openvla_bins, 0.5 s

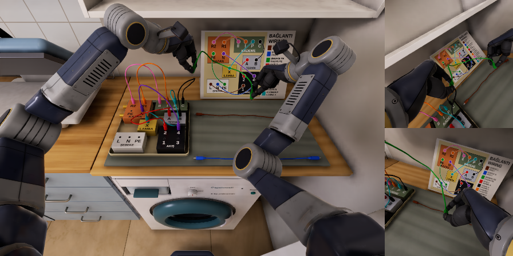R 214 -126 602, -43 60 68, 3 -74 67, 1, tips 15 36 124, 16 58 127, 7 45 63, -10 43 56, -22 42 51. L 1 -195 546, 37 50 78, -41 84 -35, 1, tips 14 -35 124, 16 -57 126, 7 -45 63, -10 -43 56, -22 -42 51. Base. Head 0 48. Camera 1450, 0 -67 -75

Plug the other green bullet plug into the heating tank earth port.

98 104 111 129 105 143 0 128 128 128 128 128 128 128 128 128 128 128 128 128 128 128 105 122 115 82 127 70 0 128 128 128 128 128 128 128 128 128 128 128 128 128 128 128 128 128 128 128 128
